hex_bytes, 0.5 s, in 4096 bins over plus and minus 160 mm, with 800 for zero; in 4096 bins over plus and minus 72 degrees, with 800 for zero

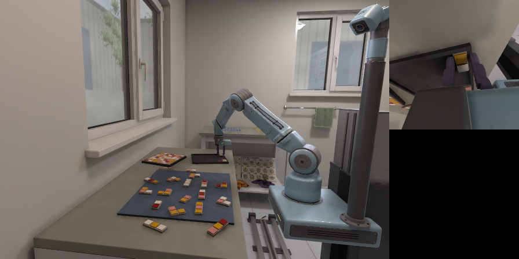R 166 362 1397, 3 100 1, 100 -3 3, 28. Base. Camera 386, 0 15 99, 100 -1 0

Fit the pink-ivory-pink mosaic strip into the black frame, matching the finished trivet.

7CD7BD6E68007FE825930800800800
